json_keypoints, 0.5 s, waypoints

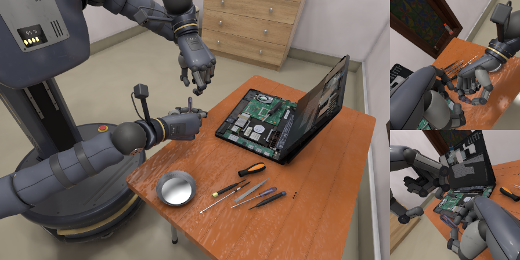R 449 147 623, -32 89 -31, 94 34 0, 1, tips 17 34 107, 19 56 108, 6 44 68, -10 42 61, -22 41 55. L 451 143 691, 0 0 -100, -86 50 0, 16, tips 17 -25 106, 17 -69 107, 6 -43 74, -10 -40 66, -21 -39 60. Camera 690 -290 1003, -34 65 -68, 87 49 3
{"right": {"points": [487.8, 40.2, 660.7, 439.3, 143.8, 622.9, 459.3, 151.0, 622.9], "thumb": [16.9, 33.6, 106.9], "index": [18.6, 56.1, 107.5], "middle": [6.4, 43.6, 67.8], "ring": [-10.0, 41.6, 60.9], "little": [-21.6, 40.6, 54.9]}, "left": {"points": [450.7, 143.6, 810.5, 435.2, 152.4, 690.5, 466.3, 134.4, 690.5], "thumb": [17.4, -25.1, 106.4], "index": [17.4, -68.8, 107.3], "middle": [6.2, -43.4, 74.2], "ring": [-10.0, -40.3, 66.2], "little": [-21.3, -39.5, 60.0]}}

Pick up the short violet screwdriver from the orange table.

{"right": {"points": [487.6, 40.4, 660.7, 439.4, 144.0, 622.8, 458.2, 150.9, 622.9], "thumb": [16.8, 35.1, 106.3], "index": [19.0, 53.6, 106.4], "middle": [6.4, 43.7, 68.0], "ring": [-10.2, 41.8, 60.8], "little": [-20.8, 39.9, 54.2]}, "left": {"points": [451.1, 143.6, 800.0, 435.6, 152.4, 680.0, 466.7, 134.4, 680.0], "index": [17.0, -68.6, 106.8], "middle": [6.2, -43.5, 73.6], "ring": [-10.0, -40.4, 66.8], "little": [-21.0, -39.5, 60.1]}}
